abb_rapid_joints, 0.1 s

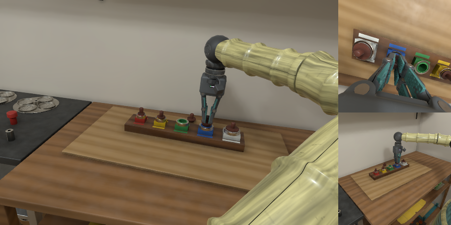R joints 128 46 57 88 -65 -88 36, 801 -339 102, 0 0 -100, 4 100 0, 10. Torso joints 413. Base. Camera 15 -314 461, 90 13 -42, 18 -98 7
MoveAbsJ [127.9,46.4,57.0,88.1,-64.8,-87.7,36.0], vmax, fine, tool0;
g_MoveTo 9.8;
Set_torso [412.8];
Set_base [0.0,0.0,0.0];

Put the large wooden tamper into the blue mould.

MoveAbsJ [127.7,46.4,56.8,88.4,-64.9,-87.2,36.2], vmax, fine, tool0;
g_MoveTo 7.6;
